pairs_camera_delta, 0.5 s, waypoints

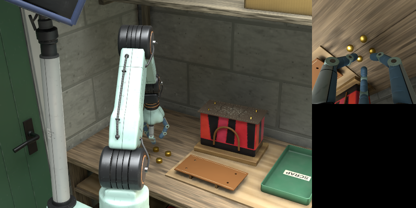R -5 135 1783, 7 84 53, 18 -54 82, 35, tips 0 -26 146, 22 12 146, -22 13 146. Base. Camera 990, -5 -90 -44

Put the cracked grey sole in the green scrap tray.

position x=+85 y=-101 z=-37 rotation rx=+8.6 ry=+7.0 rz=+0.5 grip=+3 thumb thumb_x=+0 thumb_y=+0 thumb_z=+0 index index_x=+1 index_y=+1 index_z=+1 middle middle_x=-1 middle_y=+0 middle_z=+0 | base forward=+0 left=+0 turn_left=+0.0
